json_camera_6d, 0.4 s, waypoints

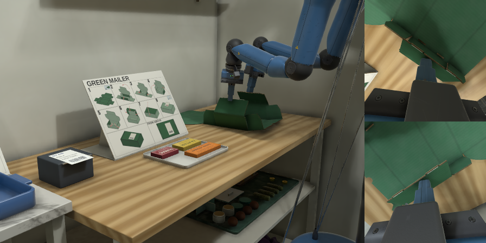R 333 -154 1833, -19 96 19, -52 -27 81, 0. L 213 -107 1659, -4 91 42, 99 10 -12, 0. Base. Camera 1255, 0 -97 -24
{"right": {"position": [0.333, -0.154, 1.833], "rotation": [-0.829, -0.057, -0.557, -0.525, -0.267, 0.808], "gripper": 0.000}, "left": {"position": [0.213, -0.107, 1.659], "rotation": [0.149, -0.407, 0.901, 0.988, 0.096, -0.120], "gripper": 0.000}, "base": [0.000, 0.000, 0.000]}

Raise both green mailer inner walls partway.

{"right": {"position": [0.348, -0.184, 1.796], "rotation": [-0.659, 0.025, -0.752, -0.726, -0.283, 0.627], "gripper": 0.040}, "left": {"position": [0.209, -0.145, 1.657], "rotation": [0.388, -0.356, 0.850, 0.921, 0.175, -0.347], "gripper": 0.040}, "base": [0.000, 0.000, 0.000]}
